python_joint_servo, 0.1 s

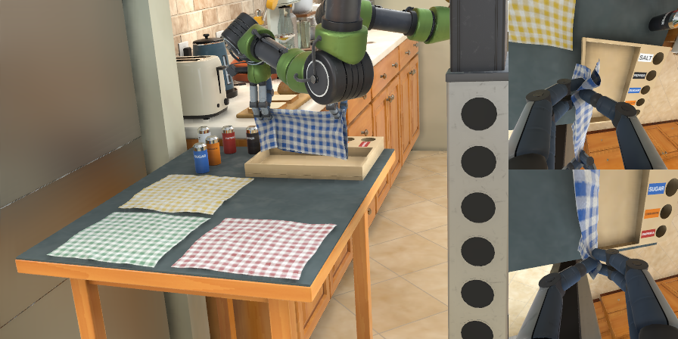R joints -30 -35 139 24 -89 123, 215 -122 171, 0 -21 -98, 0 -98 21, 0, tips 0 -3 141, 12 6 144, -12 8 143. L joints -38 3 103 41 -73 127, 397 -137 175, 1 -21 -98, 0 -98 21, 0, tips 0 -11 138, 12 -19 145, -12 -18 145. Torso joints 807. Base. Camera -188 1393 525, 37 -88 -29, -93 -36 -9
right.servo_j([-0.528, -0.619, 2.425, 0.413, -1.546, 2.148])
right.gripper.move(0.000)
right.move_thumb(0.000, -0.003, 0.141)
right.move_index(0.012, 0.006, 0.144)
right.move_middle(-0.012, 0.008, 0.143)
left.servo_j([-0.655, 0.055, 1.806, 0.708, -1.279, 2.219])
left.gripper.move(0.000)
left.move_thumb(0.000, -0.011, 0.138)
left.move_index(0.012, -0.019, 0.145)
left.move_middle(-0.012, -0.018, 0.145)
torso.move(0.807)
base.move(0.000, 0.000, 0.000)

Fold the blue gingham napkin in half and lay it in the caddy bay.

right.servo_j([-0.367, -0.645, 2.439, 0.400, -1.628, 1.996])
right.move_thumb(0.000, 0.019, 0.126)
right.move_index(0.012, -0.014, 0.133)
right.move_middle(-0.012, -0.009, 0.135)
left.servo_j([-0.701, 0.103, 1.731, 0.734, -1.199, 2.224])
left.move_thumb(0.000, -0.028, 0.125)
left.move_index(0.012, 0.002, 0.137)
left.move_middle(-0.012, 0.001, 0.137)
